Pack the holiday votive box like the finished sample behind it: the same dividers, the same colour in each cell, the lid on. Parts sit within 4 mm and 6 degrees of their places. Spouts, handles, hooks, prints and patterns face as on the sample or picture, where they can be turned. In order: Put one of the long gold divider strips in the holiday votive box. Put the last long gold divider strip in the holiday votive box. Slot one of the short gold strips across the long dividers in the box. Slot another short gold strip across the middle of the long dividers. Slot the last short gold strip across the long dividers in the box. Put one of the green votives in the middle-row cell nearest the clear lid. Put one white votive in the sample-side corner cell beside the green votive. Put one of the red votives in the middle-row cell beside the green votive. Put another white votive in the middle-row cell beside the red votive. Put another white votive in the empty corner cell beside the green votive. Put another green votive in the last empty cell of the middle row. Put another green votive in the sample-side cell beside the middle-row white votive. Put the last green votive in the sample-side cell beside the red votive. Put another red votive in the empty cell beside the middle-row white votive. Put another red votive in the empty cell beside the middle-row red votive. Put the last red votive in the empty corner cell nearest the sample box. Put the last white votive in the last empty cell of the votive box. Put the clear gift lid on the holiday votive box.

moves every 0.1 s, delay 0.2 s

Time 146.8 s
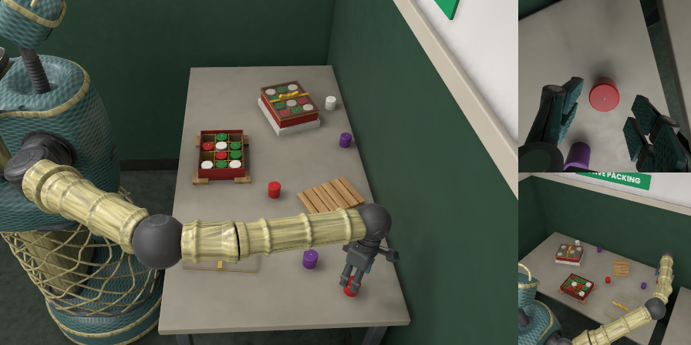C545 R566760404499600501442500419062e447693384

R500501501
R499507502
R498513502
R498515501
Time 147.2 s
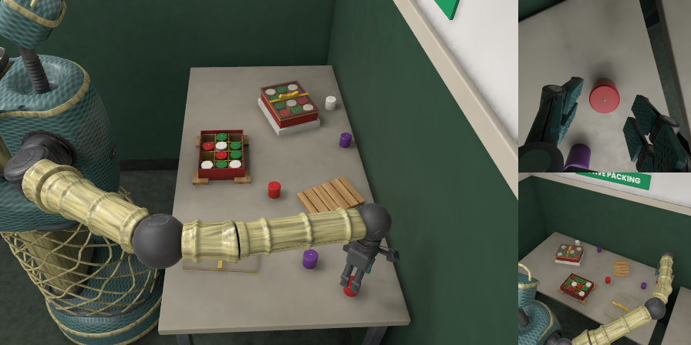C545 R566760404500600500442500419062e447693384

R499512501
R500506501
hold
hold
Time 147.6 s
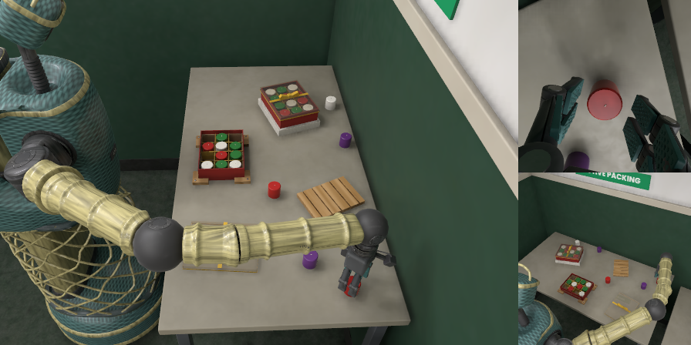C545 R565766404500600500442500419062e447695383

R500499501500500500468
hold
hold
hold
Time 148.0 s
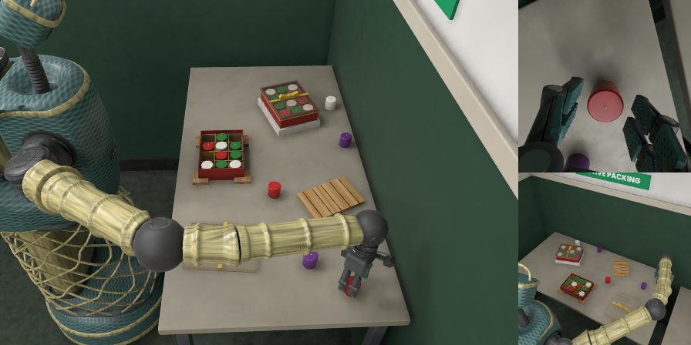C545 R565767405500600500442500419056e447696384

R499497501e499502498
R498485503e498498498
R495472506
R486464516500498500500
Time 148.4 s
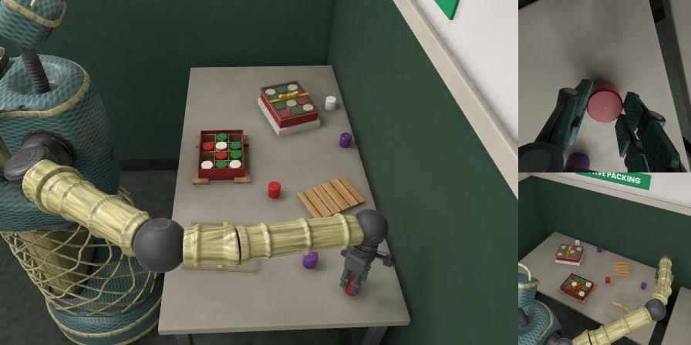C545 R565766405500600500442500419041e447696383

R476465527500496500500
R470475535500495500500
R467486539500494501500e484488487
R465494542500493501500e485493487
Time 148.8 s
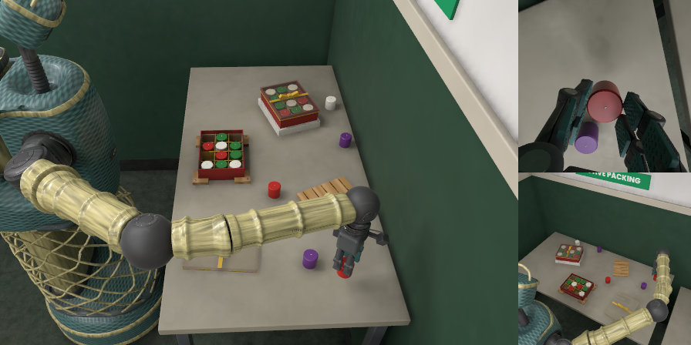C545 R558752413501600500445500416041e443689380

R464498543501493501500e488495489
R463499543501494501500e490494492
R464500543501494501500e493494495
R464501543500494501500e494495496
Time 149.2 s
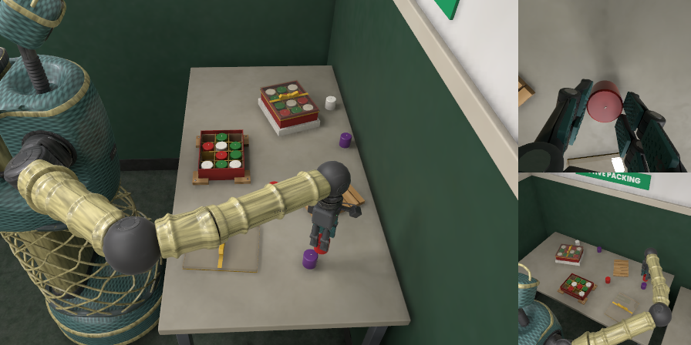C545 R543750430501600500453500412041e436684375

R464500543500494501500e496495498
R463501543500494501500
R463501543501493501500
R464501543501493501500e501494504
